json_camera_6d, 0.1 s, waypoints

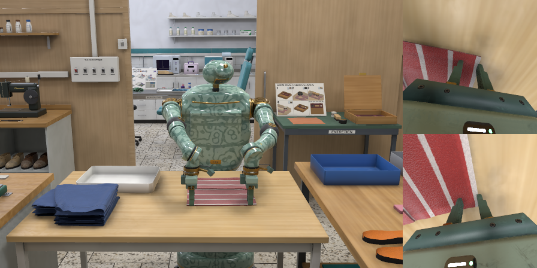R -41 285 1752, 0 98 21, -1 21 -98, 32. L 208 284 1752, -1 98 22, -1 22 -98, 31. Base. Camera 1490, -1 -97 -23
{"right": {"position": [-0.041, 0.285, 1.752], "rotation": [1.000, 0.003, -0.015, -0.015, 0.212, -0.977], "gripper": 0.032}, "left": {"position": [0.208, 0.284, 1.752], "rotation": [1.000, 0.010, -0.012, -0.014, 0.216, -0.976], "gripper": 0.031}, "base": [0.000, 0.000, 0.000]}

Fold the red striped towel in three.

{"right": {"position": [-0.041, 0.286, 1.755], "rotation": [1.000, 0.003, -0.014, -0.015, 0.212, -0.977], "gripper": 0.028}, "left": {"position": [0.208, 0.287, 1.756], "rotation": [1.000, 0.008, -0.012, -0.013, 0.215, -0.976], "gripper": 0.027}, "base": [0.000, -0.001, 0.000]}
